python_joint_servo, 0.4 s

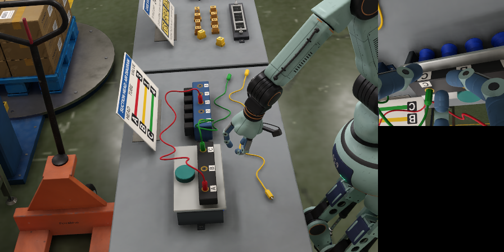R joints -11 6 119 -26 37 -2, 439 21 169, 27 -19 -94, 83 55 12, 28, tips 0 -32 147, 13 8 146, -16 10 147. Torso joints 271. Base. Camera 751 1121 1266, -11 -74 -66, -97 21 -7
arm.servo_j([-0.186, 0.096, 2.076, -0.458, 0.643, -0.042])
arm.gripper.move(0.028)
arm.move_thumb(0.000, -0.032, 0.147)
arm.move_index(0.013, 0.008, 0.146)
arm.move_middle(-0.016, 0.010, 0.147)
torso.move(0.271)
base.move(0.000, 0.000, 0.000)

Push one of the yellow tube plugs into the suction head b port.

arm.servo_j([-0.107, 0.161, 2.035, -0.002, 0.708, -0.322])
arm.gripper.move(0.029)
arm.move_thumb(0.000, -0.033, 0.147)
arm.move_index(0.014, 0.008, 0.146)
arm.move_middle(-0.015, 0.010, 0.147)
